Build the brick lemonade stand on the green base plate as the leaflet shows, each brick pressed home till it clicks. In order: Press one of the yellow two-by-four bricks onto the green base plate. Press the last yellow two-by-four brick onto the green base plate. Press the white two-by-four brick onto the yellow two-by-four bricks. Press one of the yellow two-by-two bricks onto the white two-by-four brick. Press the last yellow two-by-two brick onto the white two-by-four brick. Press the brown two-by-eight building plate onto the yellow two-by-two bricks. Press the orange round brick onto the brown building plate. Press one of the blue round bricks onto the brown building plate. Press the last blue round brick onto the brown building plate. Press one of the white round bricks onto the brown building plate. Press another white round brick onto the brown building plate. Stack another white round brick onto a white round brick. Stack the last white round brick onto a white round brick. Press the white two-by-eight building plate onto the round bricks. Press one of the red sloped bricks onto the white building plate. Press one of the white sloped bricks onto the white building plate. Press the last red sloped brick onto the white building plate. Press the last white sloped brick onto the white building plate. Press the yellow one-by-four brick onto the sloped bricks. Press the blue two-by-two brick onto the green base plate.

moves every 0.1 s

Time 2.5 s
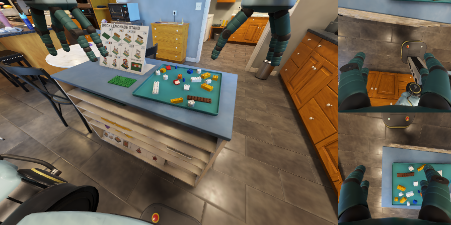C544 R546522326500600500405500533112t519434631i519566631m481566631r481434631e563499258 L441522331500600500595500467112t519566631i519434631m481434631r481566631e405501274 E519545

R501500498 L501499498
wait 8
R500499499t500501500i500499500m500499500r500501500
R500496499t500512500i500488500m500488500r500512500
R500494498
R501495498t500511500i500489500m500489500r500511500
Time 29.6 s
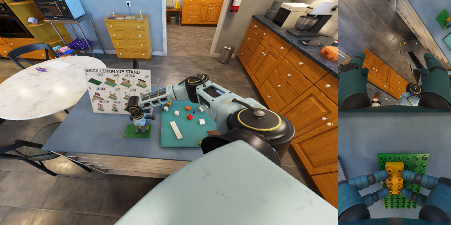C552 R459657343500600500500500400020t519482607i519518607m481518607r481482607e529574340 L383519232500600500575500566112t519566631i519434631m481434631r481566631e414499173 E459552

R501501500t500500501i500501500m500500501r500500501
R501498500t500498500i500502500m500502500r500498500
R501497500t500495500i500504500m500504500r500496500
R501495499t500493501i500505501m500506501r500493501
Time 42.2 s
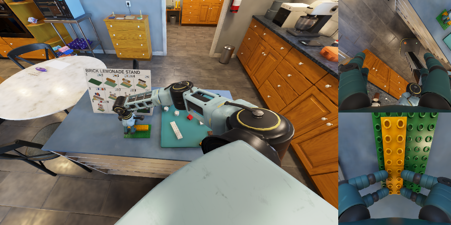C552 R443657343501600500499500400020t519482608i519518608m481518608r481482608e514577333 L383520232500600500575500566112t519566631i519434631m481434631r481566631e415499172 E459552

hold
R502513500
hold
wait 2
R501507500t500503499i500496498m500496498r500504498
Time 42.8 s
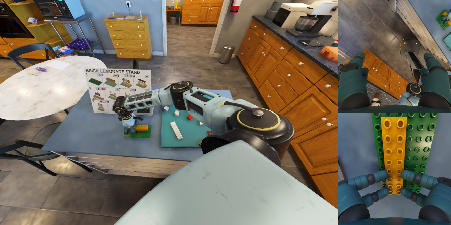C552 R443657343501600500499500400020t519482608i519518608m481518607r481481607e514577334 L383520232500600500575500566112t519566631i519434631m481434631r481566631e415499172 E459552

R501501500t500500501i500500501m500500501r500500501
R501499500t500498500i500502500m500502500r500498500
R501497500t500496500i500505500m500504500r500496500
R501495500t500494501i500507501m500507501r500494501
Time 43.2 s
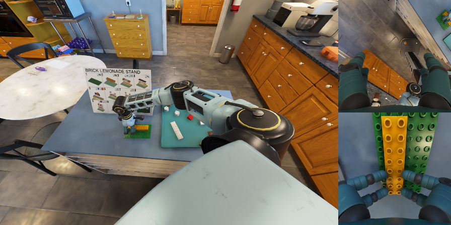C552 R444657342501600500500500400025t519479608i519520608m481520607r481479607e515577333 L383520232500600500575500566112t519566631i519434631m481434631r481566631e416499171 E459552

R503492499i500507502m500507502r500495502
R510487501500499501500i500504502
R520483505500497501500t500498501m500502501
R537482513500495501500m500501501r500499501
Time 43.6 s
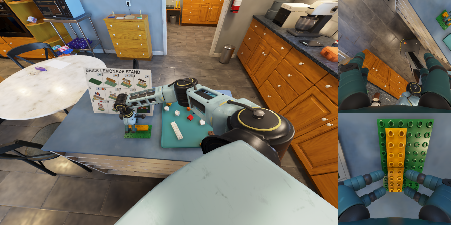C552 R447652343500600500501500400034t519475609i519525610m481525609r481476609e519575335 L384520232500600500575500566112t519566631i519434631m481434631r481566631e416499171 E459552

R554483518500493501500
R568486523500492500500
R576487525499491500500
R579489526499491499500
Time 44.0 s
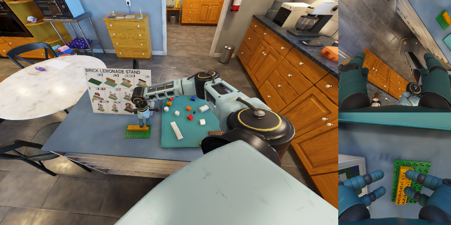C552 R468648350499600501510501401034t519475609i519525610m481525610r481475610e538571341 L384519232500600500575500566112t519566631i519434631m481434631r481566631e415499171 E459552

R580490525499491499500
R580492525499492499500
R580492526500492499500
R580493526500492499500
